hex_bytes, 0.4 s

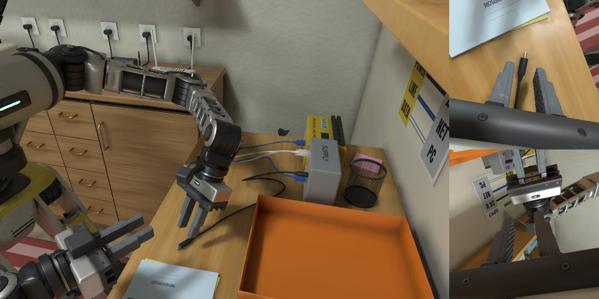R -139 411 380, 76 -1 65, -65 0 76, 26. L -71 502 468, -34 89 -30, -66 0 75, 26. Base. Camera 552, 1 55 84, 100 -1 0

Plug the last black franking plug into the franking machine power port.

800800800800800800C4277C80C94F800800800C41800800800
